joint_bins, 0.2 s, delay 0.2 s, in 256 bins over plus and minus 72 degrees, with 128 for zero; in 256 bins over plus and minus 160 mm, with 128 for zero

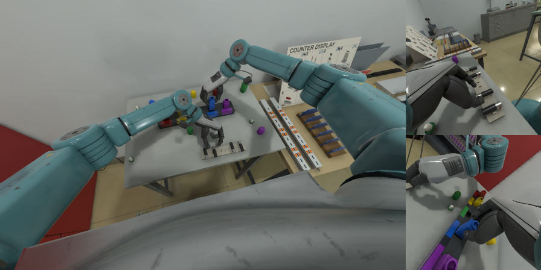R joints 76 33 -76 65 108 -68 -68, 551 -163 90, -1 0 -100, 0 100 0, 21, tips 16 27 124, 21 64 125, 4 62 126. L joints 66 0 -83 62 105 -65 -33, 359 -121 45, -50 1 -87, 3 100 0, 17, tips 16 -24 125, 15 -70 126, 6 -44 74. Torso joints 314. Base. Camera 130 -16 552, 48 -12 -87, -25 -97 0

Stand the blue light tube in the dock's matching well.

128 128 128 128 128 128 128 16 128 128 128 128 128 128 128 128 128 128 128 128 128 128 128 128 44 128 128 128 128 128 128 128 128 128 128 128 128 128
